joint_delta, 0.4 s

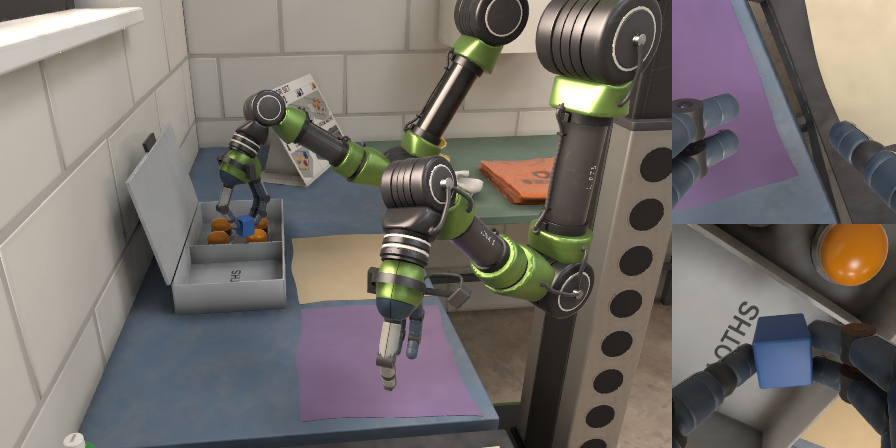R joints -8 22 102 20 -89 156, 611 -106 115, -1 1 -100, -78 -63 0, 25, tips 0 -22 144, 12 21 146, -12 20 146. L joints 23 -4 138 -25 -100 -151, 376 398 119, 0 0 -100, 43 90 0, 52, tips 0 35 146, 12 -34 146, -12 -34 146. Torso joints 568. Base. Camera 502 1003 594, -7 -91 -41, -100 8 -1

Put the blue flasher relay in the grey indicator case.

R585520466449534555485t500511496i500491497m500491497 L500500500500500500501t500500500i500499500m500500500 B500500500
